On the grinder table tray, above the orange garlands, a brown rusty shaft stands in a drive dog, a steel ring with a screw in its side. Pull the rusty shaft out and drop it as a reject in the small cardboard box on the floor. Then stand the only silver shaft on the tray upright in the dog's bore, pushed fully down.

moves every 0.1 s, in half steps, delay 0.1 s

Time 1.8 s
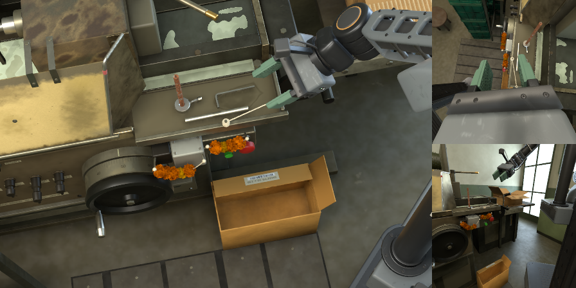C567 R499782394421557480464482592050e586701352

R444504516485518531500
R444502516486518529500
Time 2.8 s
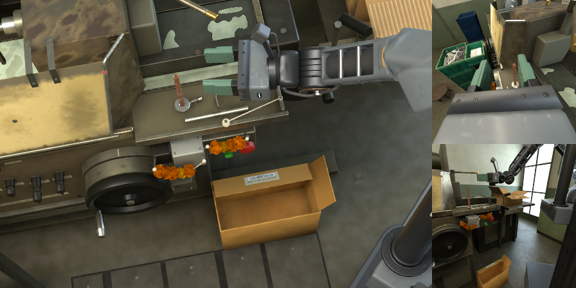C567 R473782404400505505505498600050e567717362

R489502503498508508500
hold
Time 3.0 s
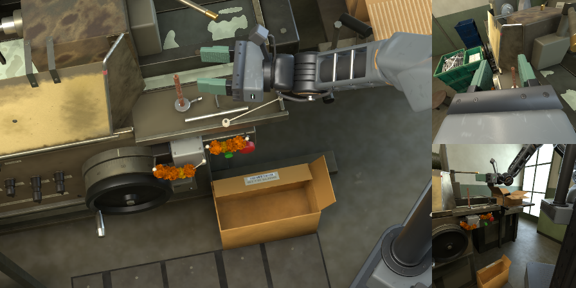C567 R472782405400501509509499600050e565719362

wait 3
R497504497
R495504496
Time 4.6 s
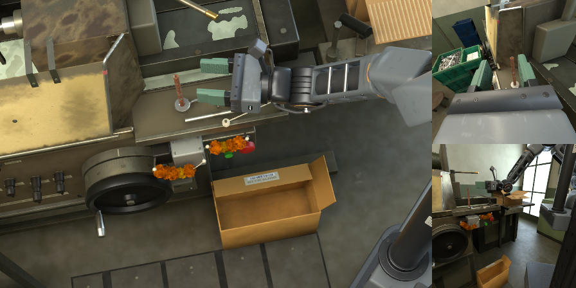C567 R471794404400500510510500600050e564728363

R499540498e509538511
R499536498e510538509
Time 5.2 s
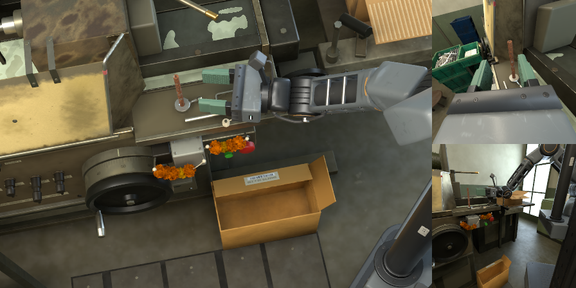C567 R471802404400500510510500600050e564739362

hold
hold
R483520510
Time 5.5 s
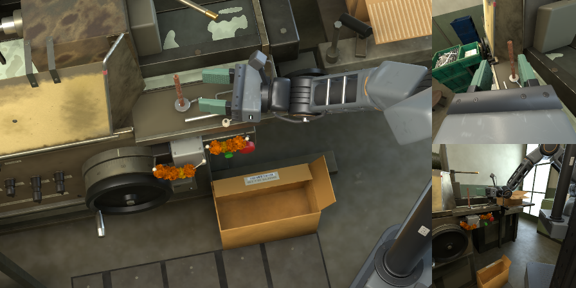C567 R471802404400500510510500600050e564739362

R465534522498498501476
R449532521
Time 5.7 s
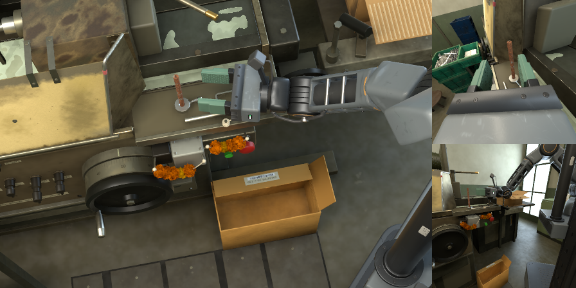C567 R470803405400500510510499600050e563741363

R440518515500500500500
R449508505
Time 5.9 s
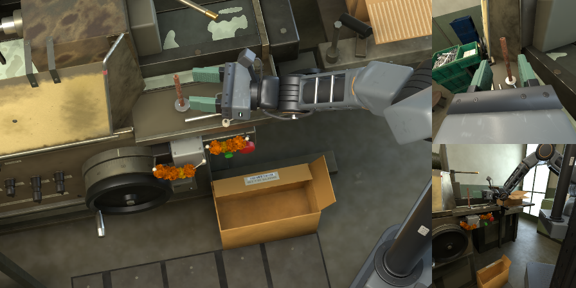C567 R463807409400500509509501600049e558748366

R465506501
R484502500
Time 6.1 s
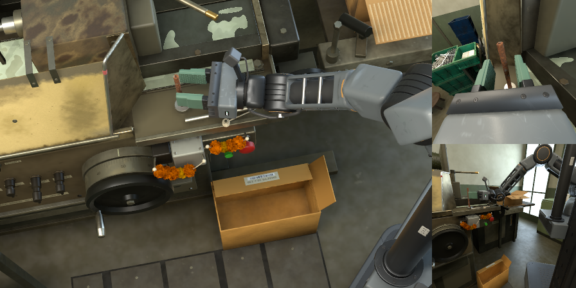C567 R459808409400500509509500600035e557750366

hold
hold
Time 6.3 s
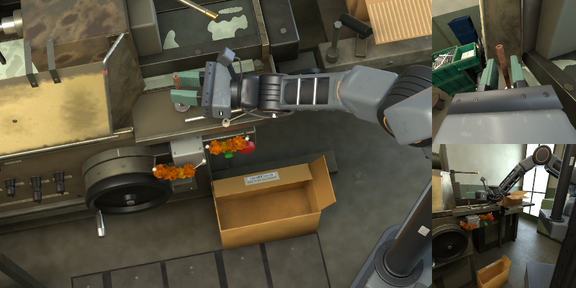C567 R457808409400500509509500600026e556751366

hold
R496502499500500500474
hold
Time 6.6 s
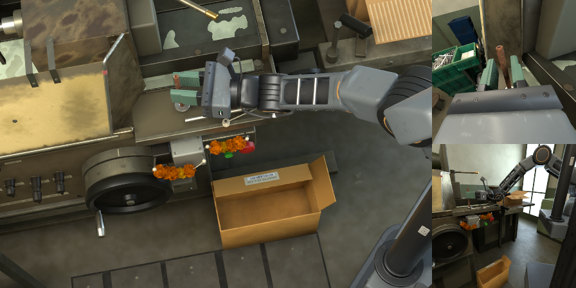C567 R457808409400500509509500600026e556751366

R499504498
hold
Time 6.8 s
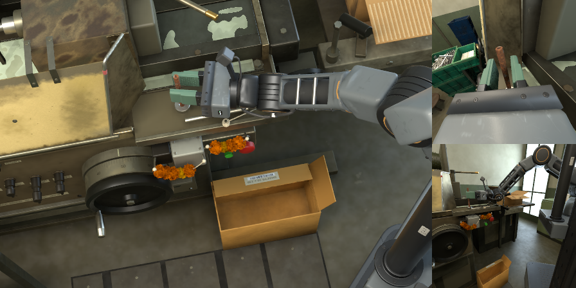C567 R457808409400500509509501600026e556751366

hold
hold
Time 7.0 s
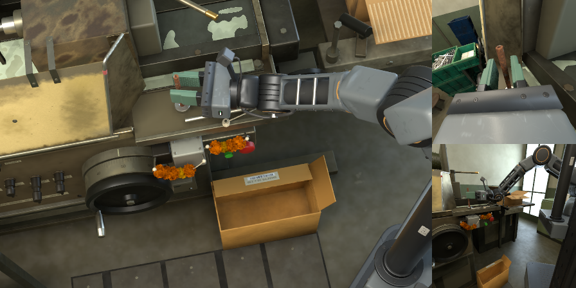C567 R457808409400500509509501600026e556751366

hold
hold
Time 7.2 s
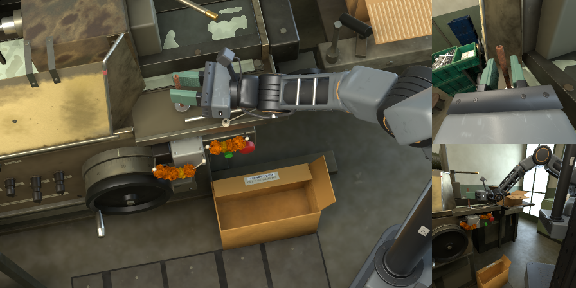C567 R457808409400500509509501600019e556751366

hold
hold
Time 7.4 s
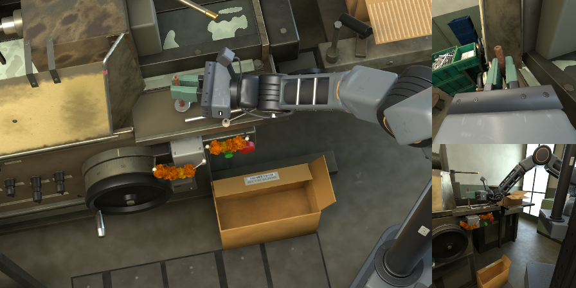C567 R457808409400500509509501600010e556751366

R498500499
R498494499
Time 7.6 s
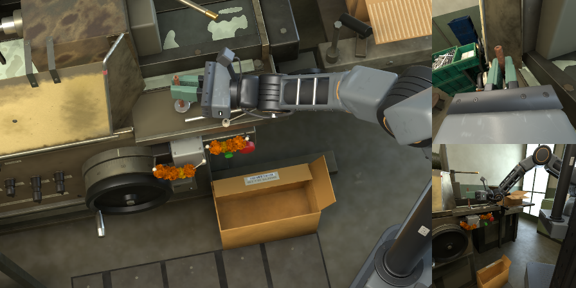C567 R457808409400500509509501600009e556751366

R498484499
R499478498
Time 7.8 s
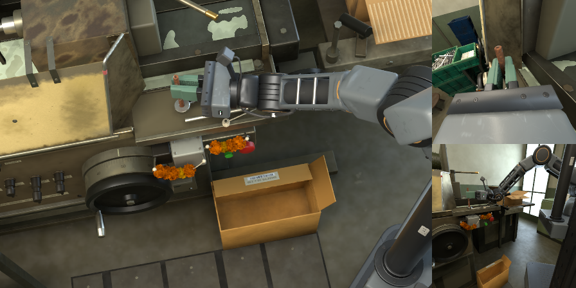C567 R457807409400500509509501600009e556751366

R499474498
R499478498
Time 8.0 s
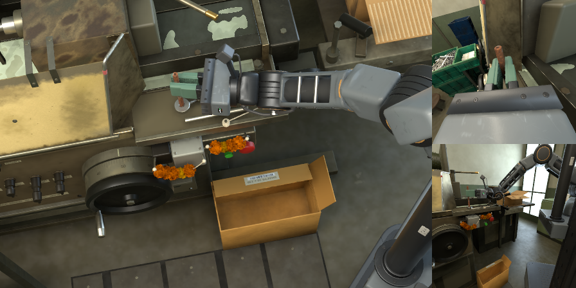C567 R457804409400500509509501600009e557749365

R499482498
hold
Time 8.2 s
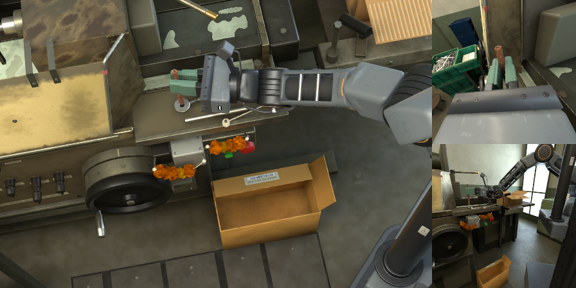C567 R457802409400500509509501600009e558747364

hold
R498502499
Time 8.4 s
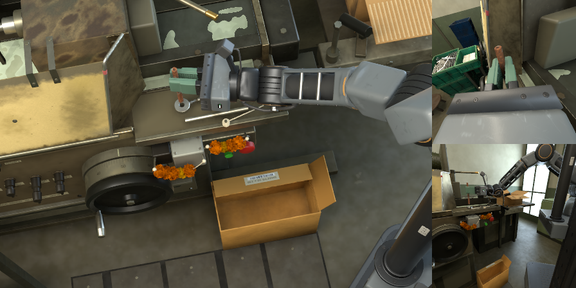C567 R457800409400500509509501600009e558747364

hold
hold
hold
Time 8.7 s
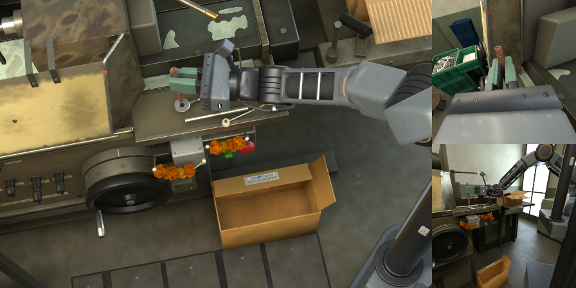C567 R457800409400500509509501600009e558747364

R510490480499500504500
R526478459496498507500
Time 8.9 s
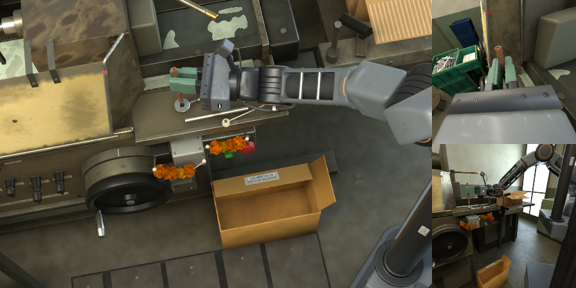C567 R457800409400500509509501600009e558747364

R542472437493496511500
R553478425491496510500
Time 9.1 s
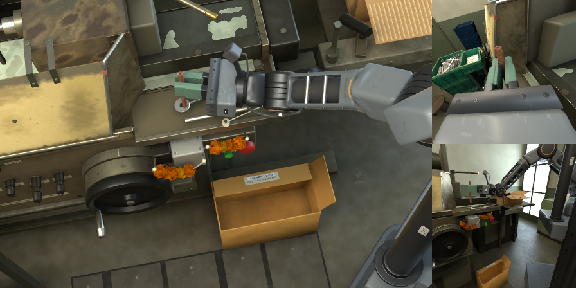C567 R462796402400495508508504600009e561741360

R559500421490496508500
R560524423491496504500
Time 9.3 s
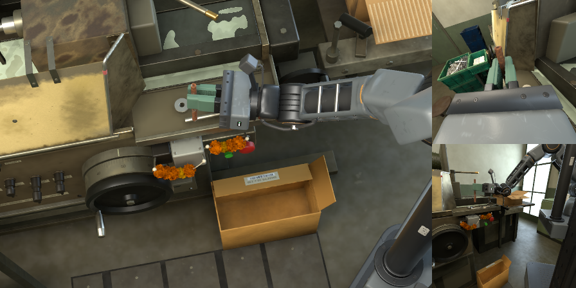C567 R467795396400493507507507600009e563738358

R560550433494498500500
R557568443494500498500
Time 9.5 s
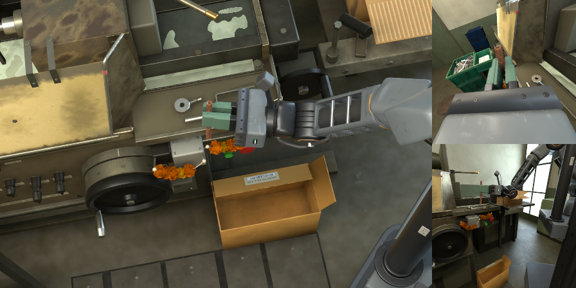C567 R476800386400493506506510599009e565734355

R552580452497500497500
R550588460497500495500
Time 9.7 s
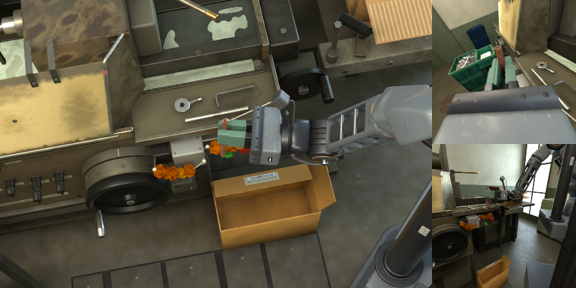C567 R482808381400494507506512599009e563736355

R550592470498502493500
R548592476500504492500
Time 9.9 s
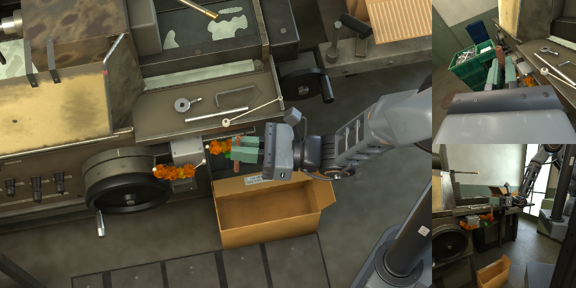C567 R488818377400496507507513599009e560740357

R548596484501506490500
R546598492501506490500
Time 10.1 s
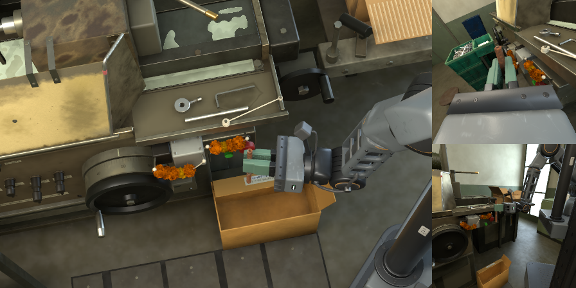C567 R492825376400499509509512599009e558742358

R542598499500506492500
R538598504500508492500
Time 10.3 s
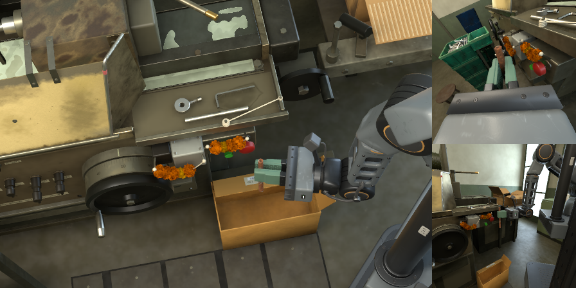C567 R497836375401502511511512599009e555749361

R536600512503510490500
R535602518503510490500
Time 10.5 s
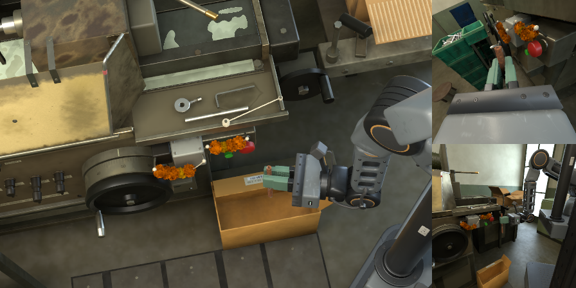C567 R501846376401505514515511598009e552757365

R529600524502510492500
R525600532502510492500
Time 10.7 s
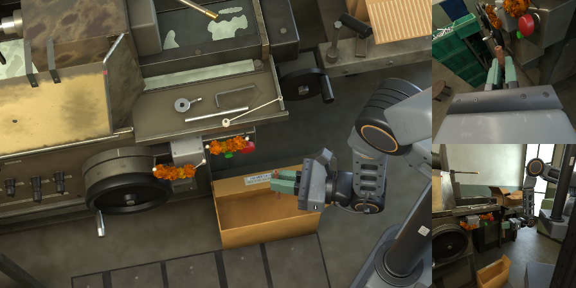C567 R505857378402508518519510598009e550766369

R519598536502512492500
R518598540502512492500
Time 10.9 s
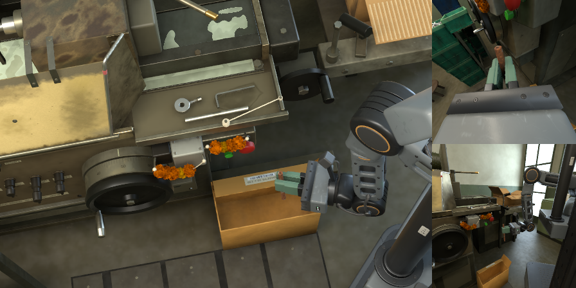C567 R508868382403511522523508597009e550776373

R515596543502512494500
R514594547502512494500
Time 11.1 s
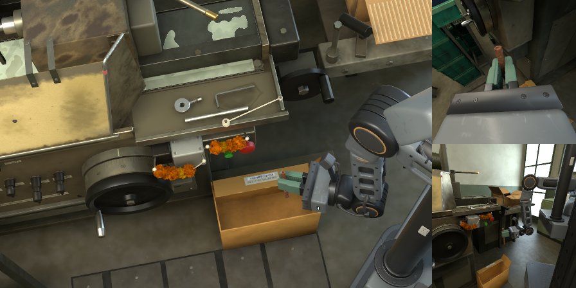C567 R510879387404513526527507596009e550785376

R512594549502512494500
R511594551504512495500
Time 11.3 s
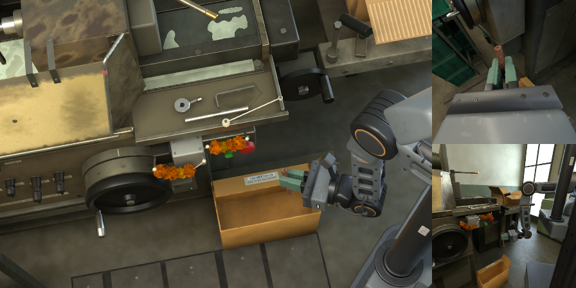C567 R511889392406514530531506595009e553795379

R511592553504514495500
R510590555504514495500
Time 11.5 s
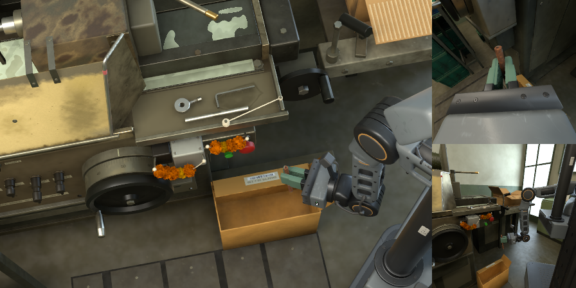C567 R513899398407515535536504593009e555804380

R509582550502512494500
R509572544502510494500
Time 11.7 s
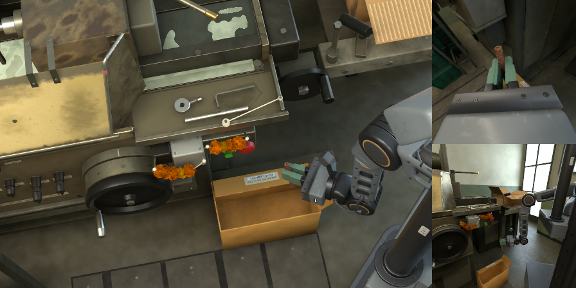C567 R514908404410516540540502591009e559814381

R505556535502508494500
R504538524501506496500
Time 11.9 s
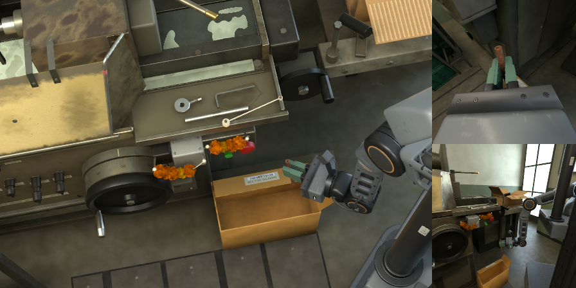C567 R515916409411517543543501590009e563821381

R501518511
R499506502
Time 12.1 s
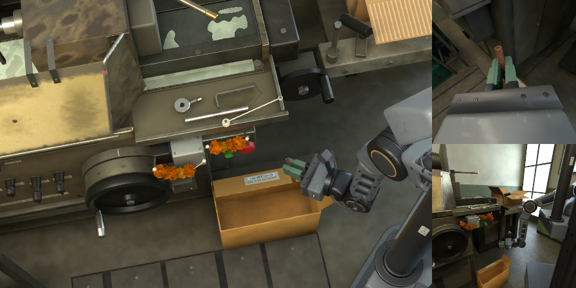C567 R515919411412518544545500589009e565825380

hold
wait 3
R500500500
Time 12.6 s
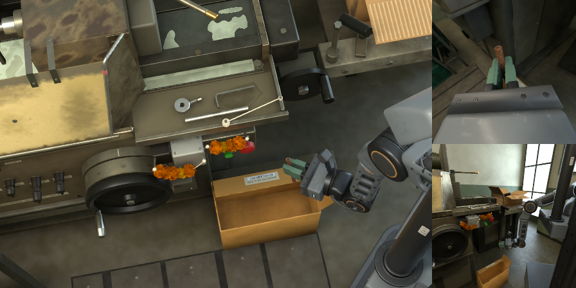C567 R515919411412518544545500589009e565826380

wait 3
R498502499500500500517
hold
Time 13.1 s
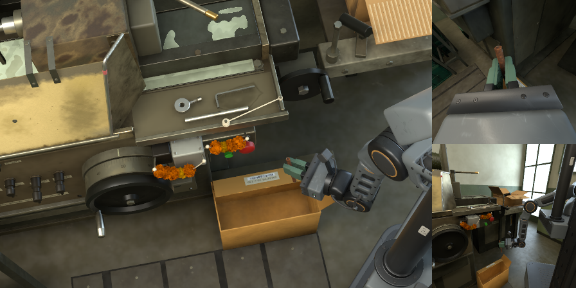C567 R516919411412518544545500589009e565825380

hold
hold
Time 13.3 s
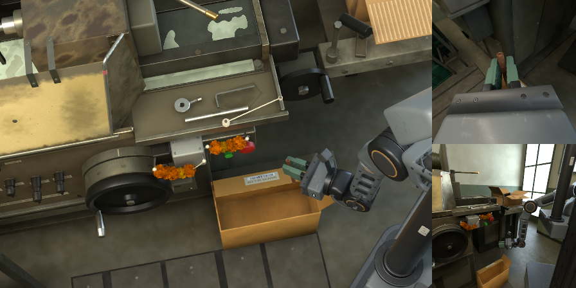C567 R515919411412518544545500589018e565826380

hold
hold
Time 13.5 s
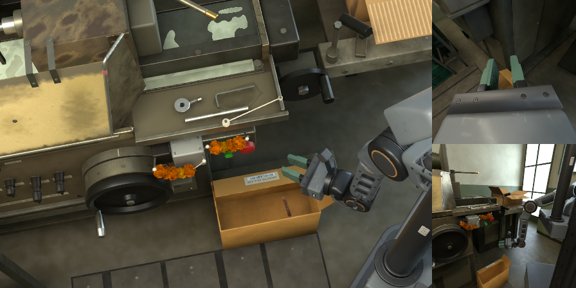C567 R515919411412518544545500589026e565826380

hold
hold
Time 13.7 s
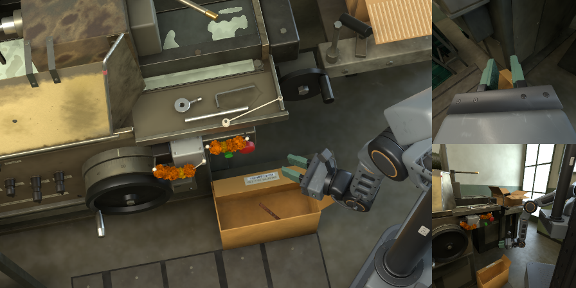C567 R515919411412518544545500589026e565826380

R492482483497494495500
R487460465494486490500
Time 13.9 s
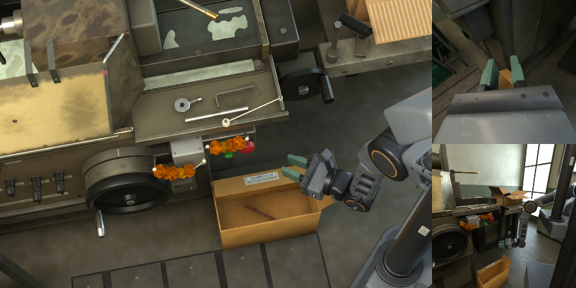C567 R515919411412519544545501589026e565826380

R480440451493478488500
R479426440492472485500
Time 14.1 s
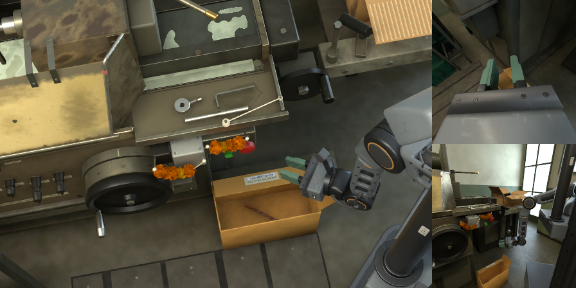C567 R514913407410524538539501592026e562819381

R479416434490470483500
R481414433490472483500
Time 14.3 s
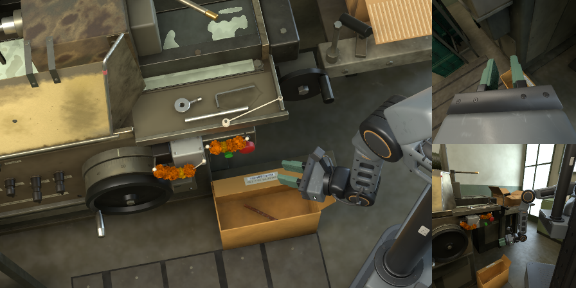C567 R512904400409530527529502596026e559808383

R484414436492472483500
R486412436493472481500
